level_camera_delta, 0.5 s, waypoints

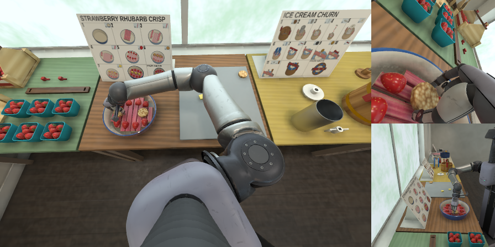R -331 533 290, -3 100 1, -95 -3 30, 30, tips 12 9 105, 13 65 105, 6 38 53, -8 36 47. Base. Head -26 67. Camera 582, 0 92 39, 100 0 0

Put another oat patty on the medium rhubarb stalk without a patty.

R500515499500500501486t500511499i501488498m500499502r500499501 B500500500 E500499
